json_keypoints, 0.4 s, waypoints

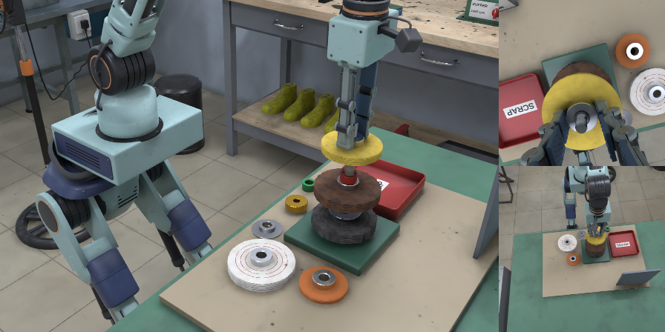R 577 4 227, 1 1 -100, -1 -100 -1, 35. Base. Camera 922 -691 630, -53 67 -53, 78 62 0
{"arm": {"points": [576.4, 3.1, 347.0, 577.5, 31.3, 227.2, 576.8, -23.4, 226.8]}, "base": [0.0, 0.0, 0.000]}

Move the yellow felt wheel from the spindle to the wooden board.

{"arm": {"points": [572.4, -6.7, 420.0, 572.5, 4.1, 300.1, 572.4, -15.9, 299.9]}, "base": [0.4, 0.5, 0.000]}
